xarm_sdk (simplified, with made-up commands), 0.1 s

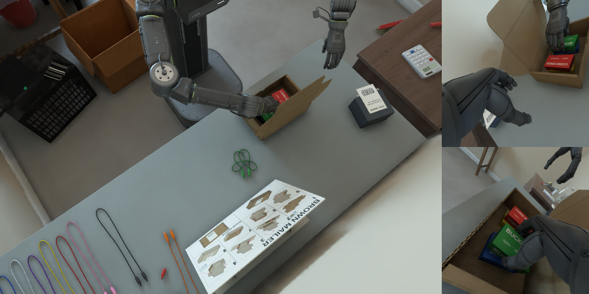R 559 -27 829, 1 5 -100, 3 100 5, 50, tips 13 9 104, 17 72 105, 3 72 105, -10 72 102, -23 69 92. L 552 242 952, 4 -3 -100, -82 56 -6, 62, tips 13 -2 104, 18 -76 105, 3 -77 105, -11 -77 102, -22 -75 92. Base. Camera 908 -492 1939, -27 20 -94, 56 83 1
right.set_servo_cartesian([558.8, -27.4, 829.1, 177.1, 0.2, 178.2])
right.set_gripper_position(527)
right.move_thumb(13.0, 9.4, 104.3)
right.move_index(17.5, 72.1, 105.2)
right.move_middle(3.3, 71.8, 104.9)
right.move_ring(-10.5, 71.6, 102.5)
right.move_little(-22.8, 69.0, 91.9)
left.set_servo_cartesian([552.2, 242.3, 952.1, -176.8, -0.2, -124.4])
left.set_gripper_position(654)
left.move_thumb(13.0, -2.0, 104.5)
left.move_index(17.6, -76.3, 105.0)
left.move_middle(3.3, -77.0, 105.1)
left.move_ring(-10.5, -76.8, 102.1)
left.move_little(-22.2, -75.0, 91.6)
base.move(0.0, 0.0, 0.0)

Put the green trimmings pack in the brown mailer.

right.set_servo_cartesian([558.9, -28.3, 829.3, 177.1, 0.2, 178.2])
right.set_gripper_position(370)
right.move_thumb(12.3, 16.9, 103.8)
right.move_index(17.6, 68.6, 105.2)
right.move_middle(3.8, 69.4, 104.8)
right.move_ring(-10.5, 70.2, 102.5)
right.move_little(-22.9, 69.3, 91.9)
left.set_servo_cartesian([552.3, 242.1, 952.2, -176.8, -0.1, -124.4])
left.set_gripper_position(655)
left.move_thumb(12.9, -2.2, 104.5)
left.move_index(17.6, -76.1, 105.1)
left.move_middle(3.3, -77.6, 105.1)
left.move_ring(-10.6, -76.7, 102.1)
left.move_little(-22.8, -78.7, 89.9)
base.move(0.0, 0.1, 0.0)
